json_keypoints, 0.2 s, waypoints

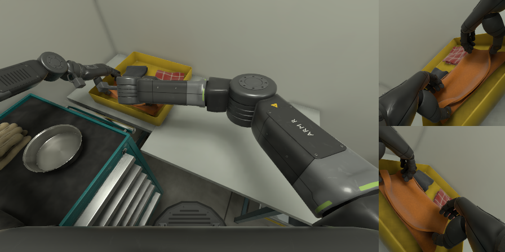R 536 156 55, 20 -3 -98, 97 -13 20, 49, tips 15 15 124, 21 79 126, 4 80 125, -13 79 122, -27 83 110. L 595 326 52, 15 -13 -98, -75 63 -20, 48, tips 15 -16 124, 21 -79 125, 4 -79 125, -12 -80 122, -27 -82 110. Base. Head 0 55. Camera 73 4 532, 56 0 -83, 0 -100 0
{"right": {"points": [512.0, 159.6, 172.8, 502.0, 160.7, 48.3, 569.5, 151.6, 62.2], "thumb": [15.3, 15.0, 124.2], "index": [21.0, 79.0, 125.5], "middle": [3.8, 79.8, 124.8], "ring": [-12.5, 79.2, 121.5], "little": [-27.4, 82.5, 109.5]}, "left": {"points": [577.1, 341.5, 170.0, 569.7, 347.6, 45.6, 620.9, 304.8, 59.1], "thumb": [14.8, -16.1, 124.2], "index": [20.5, -79.3, 125.3], "middle": [4.1, -79.1, 125.3], "ring": [-12.4, -79.5, 121.6], "little": [-27.4, -82.4, 109.6]}, "base": [0.0, 0.0, 0.000], "head": [0.001, 0.960]}

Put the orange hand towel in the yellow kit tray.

{"right": {"points": [509.0, 159.7, 170.8, 503.8, 159.8, 47.6, 558.5, 152.4, 58.1], "thumb": [15.4, 21.4, 124.2], "index": [21.0, 70.1, 125.6], "middle": [3.8, 73.0, 124.8], "ring": [-12.5, 70.8, 121.6], "little": [-27.4, 77.2, 109.6]}, "left": {"points": [573.5, 344.8, 168.2, 570.9, 347.0, 45.1, 612.7, 312.1, 56.2], "thumb": [14.8, -21.4, 124.2], "index": [20.5, -70.9, 125.3], "middle": [4.1, -70.6, 125.3], "ring": [-12.4, -71.1, 121.6], "little": [-27.4, -75.3, 109.2]}, "base": [-0.2, 0.0, 0.000]}
